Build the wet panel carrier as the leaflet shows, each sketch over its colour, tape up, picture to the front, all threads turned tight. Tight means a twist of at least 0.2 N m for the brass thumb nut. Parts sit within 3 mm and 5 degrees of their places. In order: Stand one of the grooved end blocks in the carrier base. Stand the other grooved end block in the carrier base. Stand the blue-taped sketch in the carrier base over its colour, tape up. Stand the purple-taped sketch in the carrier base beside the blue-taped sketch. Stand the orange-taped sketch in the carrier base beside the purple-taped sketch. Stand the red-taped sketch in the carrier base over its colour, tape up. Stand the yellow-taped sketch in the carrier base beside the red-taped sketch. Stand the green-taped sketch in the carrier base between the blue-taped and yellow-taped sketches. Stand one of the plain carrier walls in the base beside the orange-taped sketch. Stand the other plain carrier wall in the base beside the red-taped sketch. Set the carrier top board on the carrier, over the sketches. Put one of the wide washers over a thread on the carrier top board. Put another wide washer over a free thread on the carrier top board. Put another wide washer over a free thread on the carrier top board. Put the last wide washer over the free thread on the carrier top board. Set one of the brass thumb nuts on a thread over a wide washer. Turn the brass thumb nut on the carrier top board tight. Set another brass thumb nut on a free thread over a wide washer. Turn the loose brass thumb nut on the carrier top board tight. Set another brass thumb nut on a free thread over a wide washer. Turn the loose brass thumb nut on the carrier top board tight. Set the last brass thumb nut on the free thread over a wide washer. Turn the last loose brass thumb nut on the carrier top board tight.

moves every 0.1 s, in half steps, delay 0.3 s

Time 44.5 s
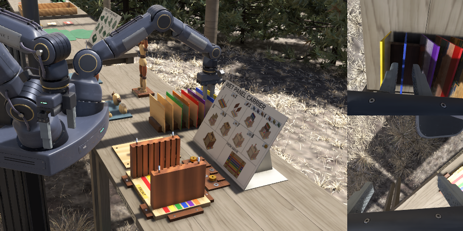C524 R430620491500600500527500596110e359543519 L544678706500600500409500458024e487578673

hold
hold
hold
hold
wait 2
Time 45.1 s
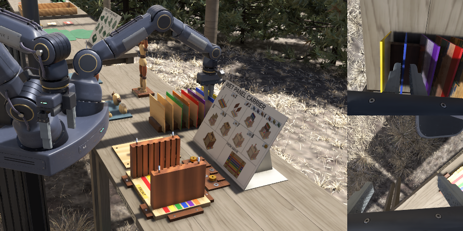C524 R430620491500600500527500596110e359543519 L544678706500600500409500458007e487578673

L498486498
L498470498
L498448500
L496434500
L498420498
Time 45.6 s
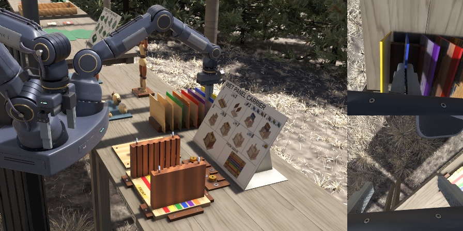C524 R430620491500600500527500596110e359543519 L544677706500600500409500458002e486578673

L498412498
L494406494500506500500
L489404485500512500500
L478408468500524500500
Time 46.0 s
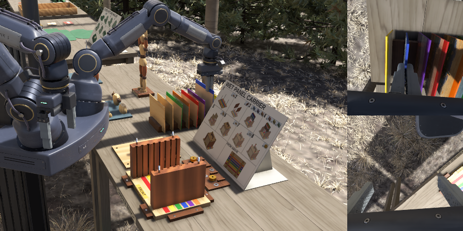C524 R430620491500600500527500596110e359543519 L544665706500600500409500458002e483571671

L466418448500536500500
L453438429500552500500
L444456412498564500500
L437476404498570500500
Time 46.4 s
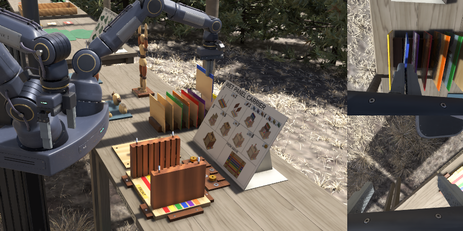C524 R430620491500600500527500596110e359543519 L542646703500600500406500467002e476561669

L434488396498576498500
L434492394498576498500
L438494394500576500500
L442494392500578500500
